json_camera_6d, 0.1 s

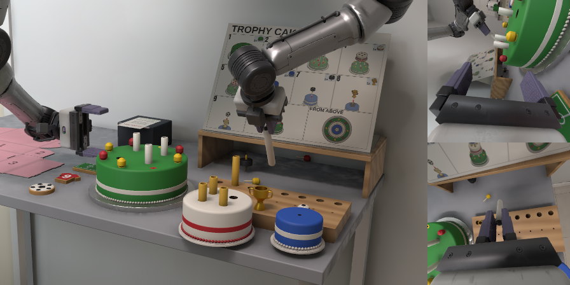R 114 -41 1235, 24 56 80, 91 14 -38, 14. L -274 -25 1392, 92 14 -37, -4 96 26, 94. Base. Camera 465, 4 -96 -26
{"right": {"position": [0.114, -0.041, 1.235], "rotation": [0.326, -0.819, 0.473, 0.914, 0.145, -0.379], "gripper": 0.014}, "left": {"position": [-0.274, -0.025, 1.392], "rotation": [-0.393, 0.228, -0.891, -0.037, 0.964, 0.263], "gripper": 0.094}, "base": [0.000, 0.000, 0.000]}

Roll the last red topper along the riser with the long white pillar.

{"right": {"position": [0.136, -0.014, 1.278], "rotation": [0.263, -0.920, 0.292, 0.914, 0.141, -0.380], "gripper": 0.009}, "left": {"position": [-0.274, -0.025, 1.393], "rotation": [-0.393, 0.228, -0.891, -0.037, 0.964, 0.264], "gripper": 0.094}, "base": [0.000, 0.000, 0.000]}
